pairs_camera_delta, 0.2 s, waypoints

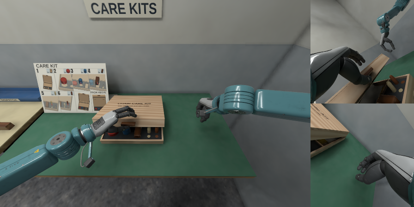R 211 64 516, 0 74 68, 0 -68 74, 13, tips 15 33 124, 24 60 125, 6 61 125. L -106 72 469, 63 10 77, -47 84 28, 48, tips 15 -16 124, 24 -79 125, 6 -79 125. Base. Head 0 43. Camera 1335, 0 -74 -68

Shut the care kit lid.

R: position x=+0 y=+0 z=+0 grip=+1 thumb thumb_x=+0 thumb_y=-1 thumb_z=+1 index index_x=+0 index_y=+0 index_z=+0 middle middle_x=+1 middle_y=+0 middle_z=+0 | L: position x=-2 y=+35 z=+18 rotation rx=+1.5 ry=+0.6 rz=-2.1 grip=-2 thumb thumb_x=-1 thumb_y=-2 thumb_z=+0 index index_x=+0 index_y=+0 index_z=+0 middle middle_x=+0 middle_y=+1 middle_z=+0 | base forward=+0 left=+0 turn_left=+0.0 | head pan=-0.1 tilt=-0.1
